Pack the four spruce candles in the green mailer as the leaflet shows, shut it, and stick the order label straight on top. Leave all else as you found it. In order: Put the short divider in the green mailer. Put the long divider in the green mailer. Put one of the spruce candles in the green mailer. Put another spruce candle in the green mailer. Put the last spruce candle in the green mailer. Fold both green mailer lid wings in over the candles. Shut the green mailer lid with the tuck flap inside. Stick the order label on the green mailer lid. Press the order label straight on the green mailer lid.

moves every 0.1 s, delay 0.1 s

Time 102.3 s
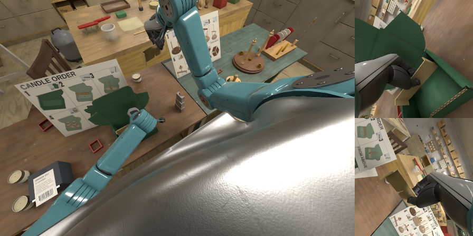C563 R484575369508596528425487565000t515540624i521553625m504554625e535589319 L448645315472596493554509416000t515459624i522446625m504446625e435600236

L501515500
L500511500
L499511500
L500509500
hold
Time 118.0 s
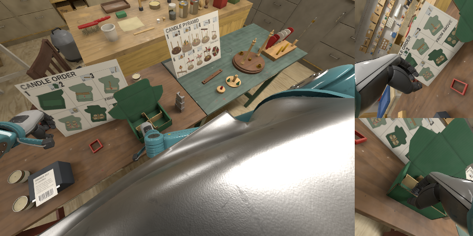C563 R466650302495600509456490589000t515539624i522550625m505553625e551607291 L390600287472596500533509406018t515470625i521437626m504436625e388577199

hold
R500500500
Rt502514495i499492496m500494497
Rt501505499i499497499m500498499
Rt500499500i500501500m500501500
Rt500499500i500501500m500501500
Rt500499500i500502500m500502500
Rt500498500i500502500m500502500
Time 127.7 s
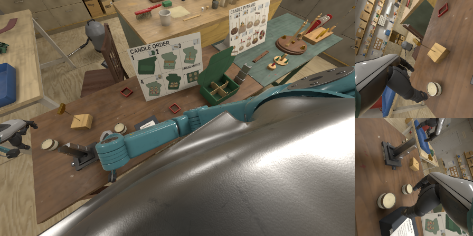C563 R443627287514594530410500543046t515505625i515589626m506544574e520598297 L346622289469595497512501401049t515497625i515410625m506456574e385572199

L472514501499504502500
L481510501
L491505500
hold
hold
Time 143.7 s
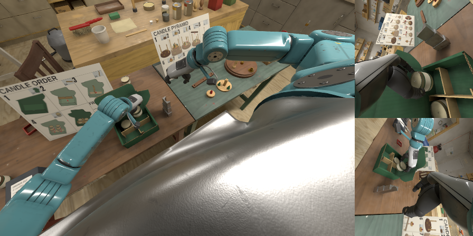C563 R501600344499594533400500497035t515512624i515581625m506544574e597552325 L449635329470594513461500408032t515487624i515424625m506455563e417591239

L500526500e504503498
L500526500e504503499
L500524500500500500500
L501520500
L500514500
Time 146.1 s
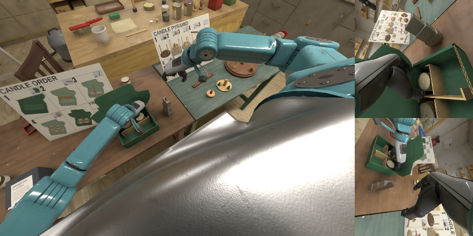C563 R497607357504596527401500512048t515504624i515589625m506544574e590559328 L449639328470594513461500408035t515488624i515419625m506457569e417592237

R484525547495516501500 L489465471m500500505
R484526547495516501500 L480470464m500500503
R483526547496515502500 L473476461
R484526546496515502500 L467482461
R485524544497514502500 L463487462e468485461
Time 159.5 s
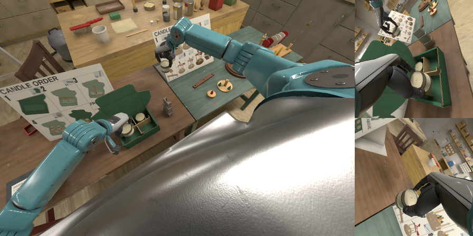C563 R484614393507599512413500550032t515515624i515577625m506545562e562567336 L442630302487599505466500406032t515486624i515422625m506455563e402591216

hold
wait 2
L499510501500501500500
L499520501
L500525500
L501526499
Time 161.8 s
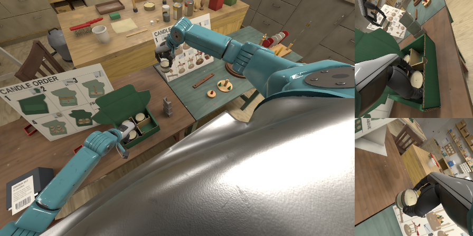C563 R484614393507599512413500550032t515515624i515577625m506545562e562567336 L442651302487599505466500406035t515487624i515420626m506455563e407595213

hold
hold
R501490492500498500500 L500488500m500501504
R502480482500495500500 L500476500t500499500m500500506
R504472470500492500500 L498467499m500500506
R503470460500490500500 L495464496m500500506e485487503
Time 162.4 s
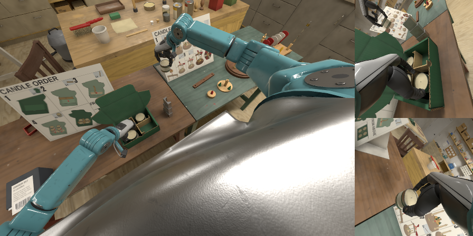C563 R485607386506599513410500544032t515515624i515577625m506545562e567565335 L442642302487599505465500406036t515488624i515420626m506455568e405594214

R500472453500490500500 L485460491m500501505
R498478449499489500500 L475460485m500501504
R495486446499489500500 L467462480
R493493444499489500500 L463465477m500501501
R491501444499489499500 L461468476
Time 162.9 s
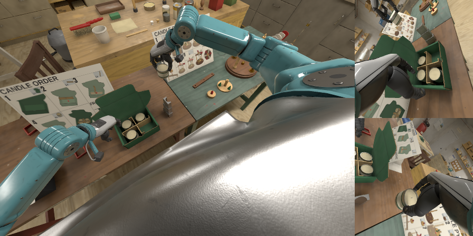C563 R484597359503599515404499526032t515515624i515577625m506545562e575563334 L428622294487599505466501406035t515488624i515420626m506456574e392582206

R489507445499489499500 L460469476m500500501
R487513447499489500500 L460470476
R485518449499490500500 L460472475
R483523451499491500500 L460473476
R482526454500492500500 L461474477
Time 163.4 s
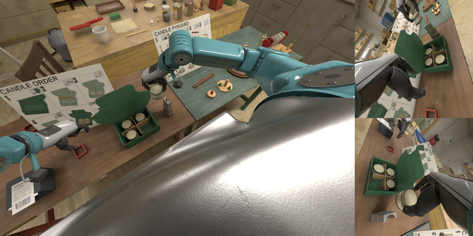C563 R476605332501599514400500508032t515515624i515577625m506545562e571570332 L407607281487599505465501406035t515488624i515420626m506456574e382564188

R480530458500495500500 L469479481
R478534462 L479485487
R476538470 L489493494
R475539480e477522486 L496498498
R478533492e482514491 L499500500
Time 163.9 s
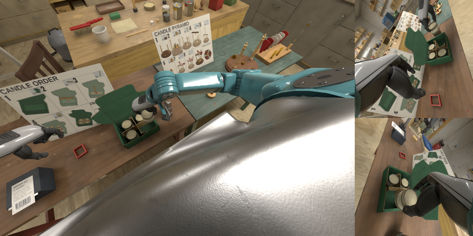C563 R463625314501599514400500504032t515515624i515577625m506545562e558584325 L398600275487599505465500406035t515488624i515420626m506456574e381556180

R484523501
R492511503
R497503502
hold
hold
hold
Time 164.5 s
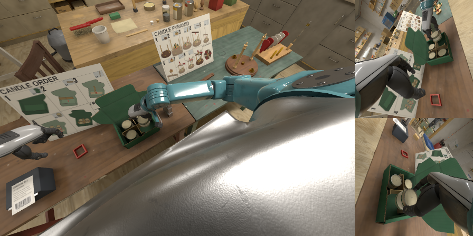C563 R460630315500599514400500503032t515515624i515577625m506545562e555586324 L397600275487599505466500406035t515488624i515420626m506456574e381556180

hold
R500510500
R500520501
R500526501
R500526500
R500526499
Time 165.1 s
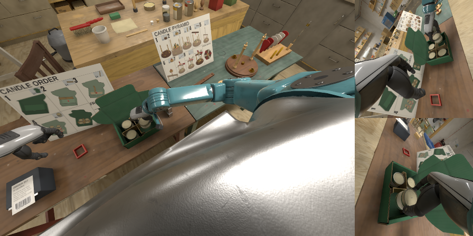C563 R460638315500599514400500504032t515515624i515577625m506545562e555589321 L397600275487599505466500406035t515488624i515420626m506456574e381556180

R500524500
R500519500
R500514500
R500511500
R500510500
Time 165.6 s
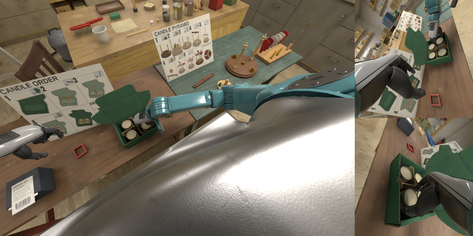C563 R460649315500599514400500504032t515515624i515577625m506545562e555592318 L397600275487599505466500406035t515488624i515420626m506456574e381556180

R501507500
hold
hold
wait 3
R499499500
hold
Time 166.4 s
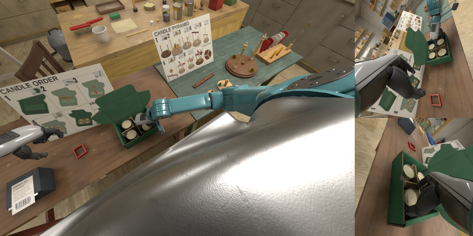C563 R460651315500599514400500504032t515515624i515577625m506545562e555592317 L397600275487599505466500406035t515488624i515420626m506456574e381556180

hold
R500500501
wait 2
Rt501507499i501493499
Rt501500500i500499500
Rt500499500i500501500
Rt500499500i500502500
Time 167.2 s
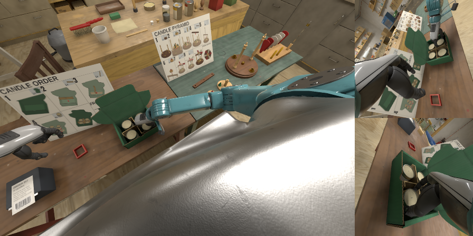C563 R460651315500599514400500504034t516513624i515578625m506545562e555592317 L397600275487599505466500406035t515488624i515420626m506456574e381556180

Rt499499500i500502500
hold
hold
hold
R500490500 L501500503501504500500t500494500i500505500
R500479499500499500500 L501501507502509500500t500489500i500511500
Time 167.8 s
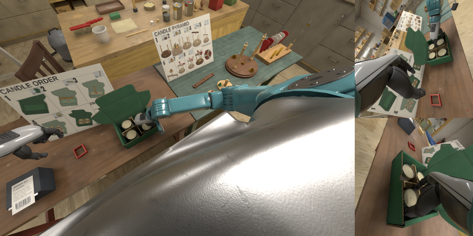C563 R460649315500599514400500504036t515512624i515580625m506545562e555592318 L398600276487599506464501407034t515487624i515420626m506456574e381556181

R501471499500498501500m500499504 L502501512503515500500t500496500i500504500m500500499
R502469499500496501500m500498507 L503502515504520500500i500501500m500501500
R506469500501491502500m500499509 L504502518505524499500t500497500i500503500
R511471500501485503500t500501500m500499507 L503502521506527498500t500496500
R516470505501479504500m500500505 L503502523506528498500
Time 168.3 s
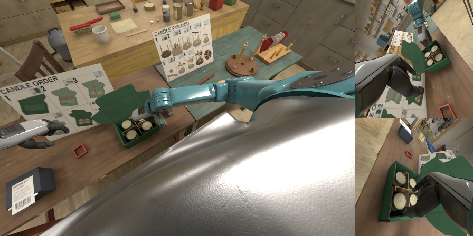C563 R463632315494599515401496486035t515512624i515580625m506543572e560585324 L399601286494598519428509431020t515478624i515429626m506457574e381561190

R519468510501475505500 L503503523506528498500i500504499m500499500
R520468517501474505500 L503502523506529497500t501493499i501509498m500499498
R520469522500474505500 L503502523506529497500t500499500i500501500m500499500
R517471527499474505500 L502503524505528496500
R514473532498474505500m500500501 L502503523504527496500i499496501
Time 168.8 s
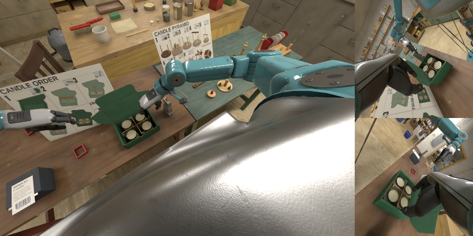C563 R472617324480597511416489447034t515513624i515580625m506543574e571566334 L401602297511596527406519472016t516475624i516432625m506456574e384568212

R510475535498474506500 L502502521503525496500
R507476538498474506500 L502502518502521497500
R502480538497474505500 L501502513502515498500i500499500
R497483538497475505500 L500501509501510499500
R493487534497478504500 L499501504500505499500
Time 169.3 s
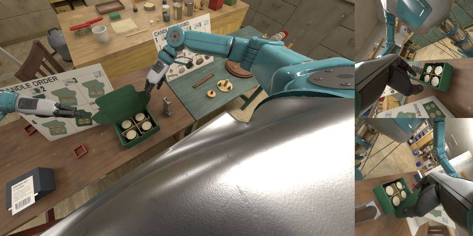C563 R474606342468595495451479416034t515513624i515580625m506543574e562562337 L403603305526593525403526506018t515477624i515430626m506456574e390565233

R492491528497482502500
R493495520498487501500
R495497514499491501500 L500500500500500501500
R498499507500495500500
hold
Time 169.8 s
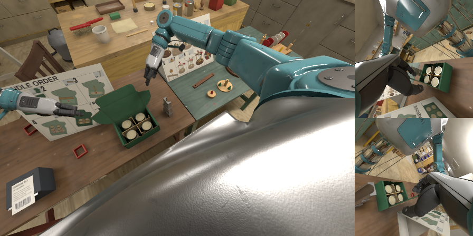C563 R471602351467593484472474408034t515513624i515580625m506543574e544560339 L403603305527593524404525508019t515477624i515430626m506456574e390565234

hold
hold
R496506499t500506500i500494500 L503505502
R493512497t500511500i500489500 L506511505
R491515495t500504500i500496500m500500499 L508514506
R492514495i500499500m500501500 L508514506
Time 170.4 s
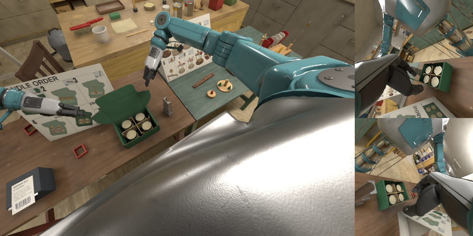C563 R469606350467593484472474408023t515520624i515573625m506543574e542561338 L405606307526593524404525507019t515477624i515430626m506456574e392566236

R491514494t500503500i500497500 L509514505
R491514495500501499500t500503500 L508514505
R491514495t500504500e492502498 L508514506
R492514495i500497500 L508514506
R492513495t500507499i500493499m500500498 L508514506
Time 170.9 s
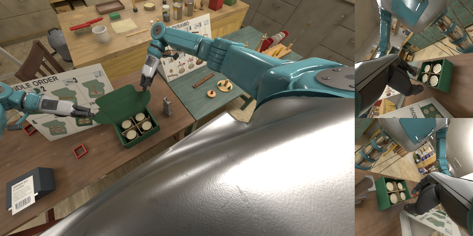C563 R465613348468593484471475408021t515522624i516570626m506544574e538563337 L409613310527593524404526507019t515477624i515430626m506456574e395569238

R492513494t500501500i500499500m500499500 L509513506500499499500
R493512495500501500500t500501500i500501500 L507511505500498499500
R493511496500503500500m500500501 L506509504500496500500
R496507497500509500500 L504505502500491501500e495506487
R498502498501514500500 L502502500500486500500e491508477
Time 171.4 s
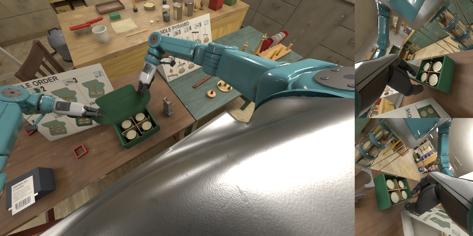C563 R461619345468593485468474409017t515524624i516569625m506543574e537567335 L413619312526593525403526503019t515477624i515430626m506456574e397572238

R500499498501517500500 L502500499501483500500
R500499497500518501500 L503500499501482500500
R500500496499519501500 L504500498500481499500
R501500496500519500500 L504500497500481499500t500499500
R502500495500519500500 L504500497500481500500
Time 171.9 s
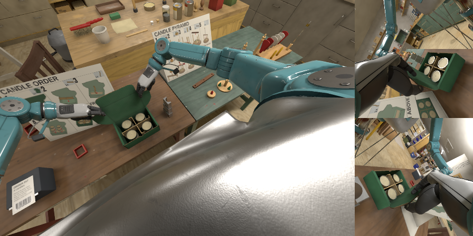C563 R461620344465594497440475424018t515524624i516569625m506544574e553570335 L414620312517593532407526472019t515477624i515430626m506456574e393578223

R501501495500519500500e527498499 L504500497500481500500
R501501494500519500500 L505500497500481500500t501498500
R501501494500519500500 L505500497500481500500
R501501494500520500500t502500500 L505500497501480499500
R500501494500520500500m500500501 L505500498501480499500t503497500
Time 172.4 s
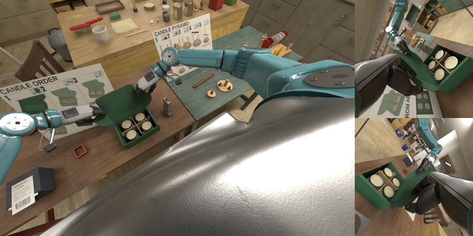C563 R461620342466594510418475449018t513523624i516569625m506544574e565568335 L415619311504593535422525442019t513477625i515430626m506456574e391580210

R500500494499519500500t503500501 L506500498500481500500
R499500494499519500500 L506501499499481500500m500501501
R498500494500519500500t504501501 L506501499500481500500
R498500494500519501500 L506500499500481500500t504498499
R497501495500520500500t504502500 L506500500500481500500
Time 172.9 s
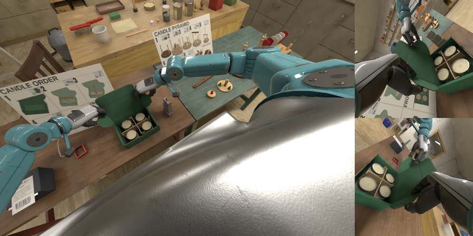C563 R461620340471593521405475479019t514523625i516569625m506543574e569570332 L418619310492593536447526420017t514476625i515430626m506457575e393584204

R497501495500519500500 L506500501500482500500m500499500
R496501493500515500500t504502499m500501500 L509500501499486500500
R494500490500511500500 L513500502499490500500
R490500487 L517500504500494500500
R487500484 L520500506t502498500
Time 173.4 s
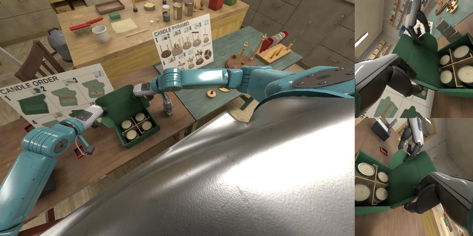C563 R459619336476593527403474504019t516523625i516569625m506544574e566581326 L422619310484593533468527409019t516477624i515430626m506456575e402593205

R485501486t502503499 L519500510
R484501489 L516500511
R488500494t501503499 L510500509t501496500
Rt501503500
R501500500 L500501499
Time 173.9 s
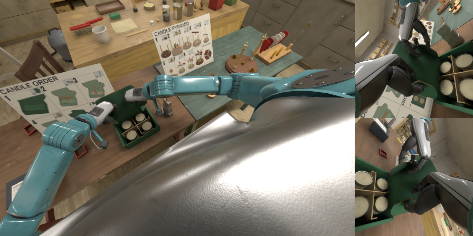C563 R453620330477593528403474504019t516523624i516570625m506544574e559584325 L430619315484593533469526409019t516477625i515430626m506456575e406595211

R505500503t500504500 L495501496
R513500509 L487500491
R518498514 L480498488
R516487514 L482487490
R509474510 L488475495t500499500
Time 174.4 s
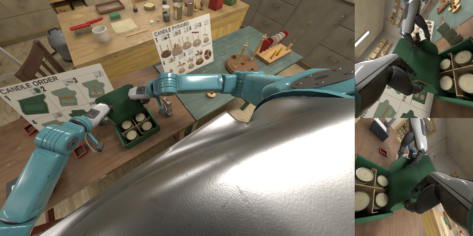C563 R458619334477593528403475504017t516525624i516570625m506544574e566581326 L424618311484593532469526409017t516475624i515430626m506456575e402592206

R504471505t499501500 L493470499
R501475503t499500500 L496474500
R500485501t499498500 L498485499t499501500
R500494500 Lt499502500
L500500500
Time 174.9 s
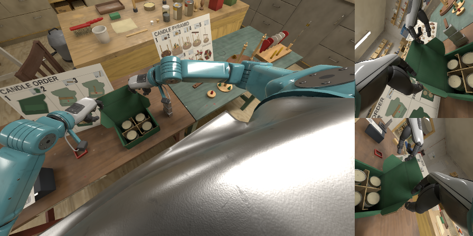C563 R460607336477593528403474504017t515525624i516570625m506544574e566576329 L421607310484593533469526409016t516474624i515430626m506456575e398589207

hold
hold
hold
R501490499498502500500t500505500i499495500 L491500494t500505500i500495500
R502478497496505500500 L482499490499499499500t500507500i500493500
R499471495494509500500i500495500 L478498496497496494500
